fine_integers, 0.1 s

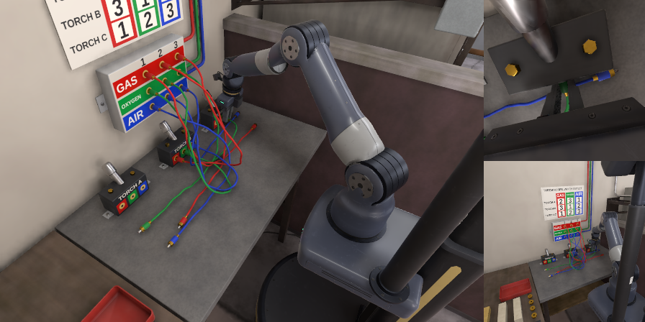R 629 -220 36, 16 0 -99, 0 -100 0, 15. Base. Camera 88 620 748, 35 -63 -69, -86 -51 3
62898,-21952,3645,-31312,-37,-2501,1453,0,0,0

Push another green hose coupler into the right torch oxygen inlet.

62872,-21944,3664,-31313,-68,-2494,2852,8,2,0
